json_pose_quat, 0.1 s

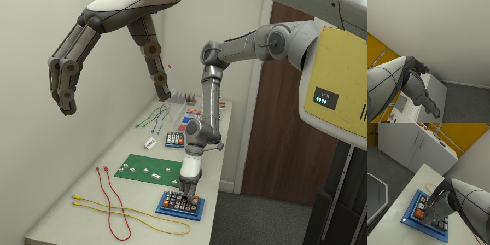R 298 -341 43, -2 -1 -100, 70 71 -2, 2, tips 17 38 123, 19 63 125, 7 48 68, -11 47 60. L 674 35 576, 0 0 -100, -100 0 0, 104, tips 9 10 133, 25 -112 135, 6 -113 135, -11 -113 131. Base. Camera 784 388 697, -47 -79 -39, -87 48 7
{"right": {"position": [0.298, -0.341, 0.043], "rotation": [0.005, -0.377, -0.926, 0.009], "gripper": 0.002, "thumb": [0.017, 0.038, 0.123], "index": [0.019, 0.063, 0.125], "middle": [0.007, 0.048, 0.068], "ring": [-0.011, 0.047, 0.060]}, "left": {"position": [0.674, 0.035, 0.576], "rotation": [0.000, 0.707, -0.707, -0.002], "gripper": 0.104, "thumb": [0.009, 0.010, 0.133], "index": [0.025, -0.112, 0.135], "middle": [0.006, -0.113, 0.135], "ring": [-0.011, -0.113, 0.131]}, "base": [0.000, 0.000, 0.000]}

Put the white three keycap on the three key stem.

{"right": {"position": [0.298, -0.341, 0.042], "rotation": [0.019, -0.377, -0.926, 0.004], "gripper": 0.000, "thumb": [0.019, 0.046, 0.120], "index": [0.020, 0.055, 0.121]}}
